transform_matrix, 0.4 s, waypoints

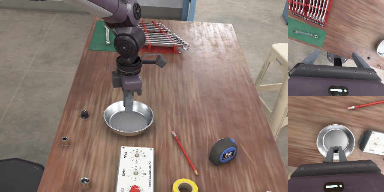R 488 -278 81, 0 0 -100, 0 -100 0, 16. L 505 87 220, 0 0 -100, 0 -100 0, 110. Camera 296 -1081 738, 23 77 -60, 97 -25 5
right matrix: 1.000 0.001 0.001 0.488 0.001 -1.000 -0.002 -0.278 0.001 0.002 -1.000 0.081; gripper: 0.016
left matrix: 1.000 0.000 -0.002 0.505 0.000 -1.000 0.002 0.087 -0.002 -0.002 -1.000 0.220; gripper: 0.110

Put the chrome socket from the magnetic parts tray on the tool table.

right matrix: 1.000 0.000 0.001 0.393 0.000 -1.000 -0.002 -0.331 0.001 0.002 -1.000 0.077; gripper: 0.000
left matrix: 1.000 0.000 -0.001 0.504 0.000 -1.000 0.001 0.087 -0.001 -0.001 -1.000 0.221
